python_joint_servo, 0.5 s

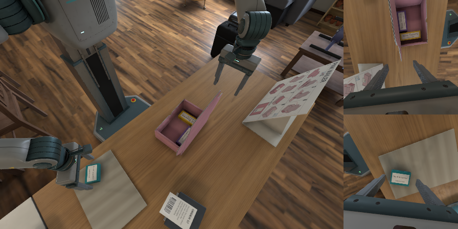R joints 92 74 -124 120 73 -60 1, 440 -425 56, 3 4 -100, 76 -65 0, 110. L joints 103 26 -113 81 105 -75 -39, 698 169 232, 0 0 -100, -100 0 0, 87. Torso joints 778. Base. Camera 785 -344 740, -31 43 -85, 79 61 2
right.servo_j([1.603, 1.284, -2.156, 2.100, 1.275, -1.045, 0.017])
right.gripper.move(0.110)
left.servo_j([1.801, 0.459, -1.974, 1.415, 1.825, -1.311, -0.689])
left.gripper.move(0.087)
torso.move(0.778)
base.move(0.000, 0.000, 0.000)

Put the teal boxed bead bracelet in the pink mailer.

right.servo_j([1.533, 1.255, -2.164, 2.064, 1.221, -0.979, 0.041])
left.servo_j([1.801, 0.459, -1.974, 1.416, 1.825, -1.311, -0.688])
